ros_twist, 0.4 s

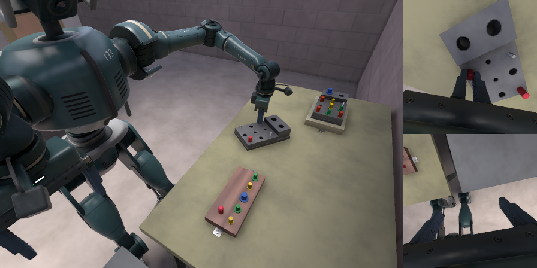R 339 -242 275, 0 0 -100, 0 -100 0, 110. L 425 450 55, -1 1 -100, 21 -98 -1, 13. Base. Camera 625 -264 582, -44 63 -64, 84 54 -5

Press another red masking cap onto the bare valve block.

right_twist: {linear: {x: 0.000, y: 0.000, z: 0.000}, angular: {x: 0.00, y: 0.00, z: 0.00}}
right_gripper: {position: 0.110}
left_twist: {linear: {x: -0.003, y: 0.003, z: -0.048}, angular: {x: 0.00, y: 0.00, z: 0.00}}
left_gripper: {position: 0.000}
cmd_vel: {linear: {x: 0.000, y: 0.000}, angular: {z: 0.000}}
